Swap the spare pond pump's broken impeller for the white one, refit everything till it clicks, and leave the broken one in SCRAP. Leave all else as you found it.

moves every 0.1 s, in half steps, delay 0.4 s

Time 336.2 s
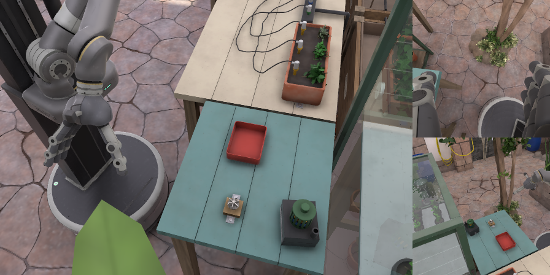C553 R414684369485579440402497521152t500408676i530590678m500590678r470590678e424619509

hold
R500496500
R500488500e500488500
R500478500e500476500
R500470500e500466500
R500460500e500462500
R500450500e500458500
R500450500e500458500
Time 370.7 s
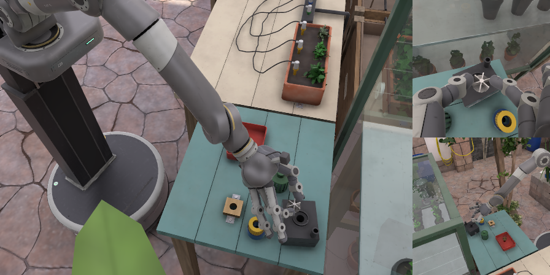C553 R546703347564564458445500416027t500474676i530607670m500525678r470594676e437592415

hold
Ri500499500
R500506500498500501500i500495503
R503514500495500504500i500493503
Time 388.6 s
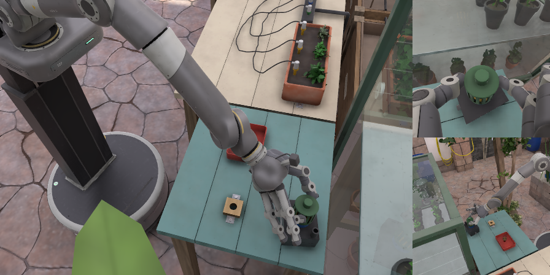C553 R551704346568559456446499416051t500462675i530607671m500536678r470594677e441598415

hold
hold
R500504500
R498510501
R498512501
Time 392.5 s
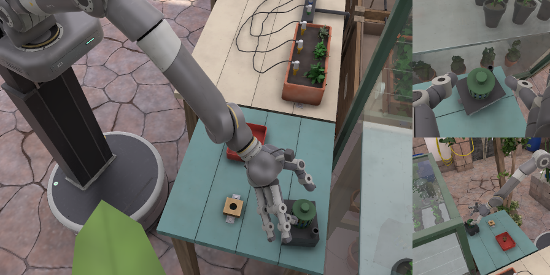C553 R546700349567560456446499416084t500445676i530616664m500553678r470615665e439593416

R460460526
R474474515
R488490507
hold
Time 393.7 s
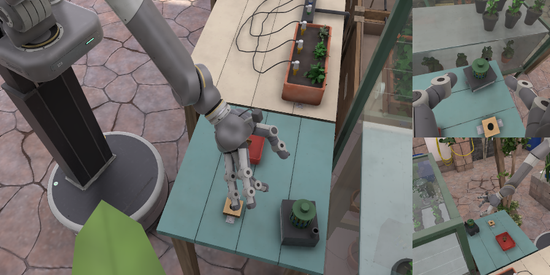C553 R529681360567560456446499416085t500445676i530624657m500553678r470624657e425567425

hold
hold
hold
hold
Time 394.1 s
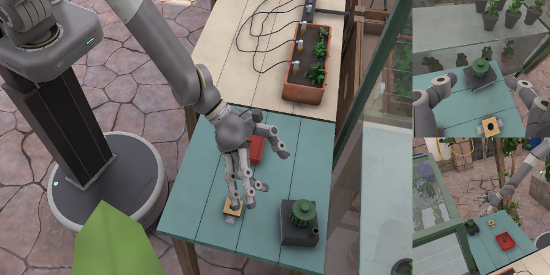C553 R529681360567560456446499416085t500445676i530624657m500553678r470624657e425567425

done
